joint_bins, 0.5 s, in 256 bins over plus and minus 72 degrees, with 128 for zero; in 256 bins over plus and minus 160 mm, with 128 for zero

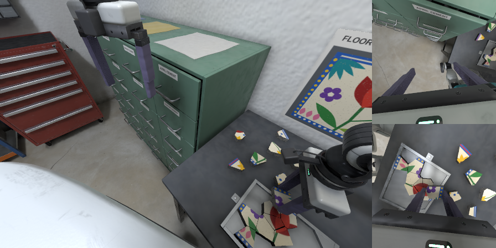R joints 82 49 -86 124 -96 91 -14, 366 -177 70, 1 0 -100, 100 -2 1, 55. L joints -16 131 36 107 131 -91 36, 374 302 313, 0 0 -100, 0 -100 0, 128. Torso joints 331. Base. Camera 143 33 500, 63 29 -72, 41 -91 0

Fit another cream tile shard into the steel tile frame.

131 112 124 133 128 128 53 90 128 128 128 128 128 128 128 255 127 128 128 128
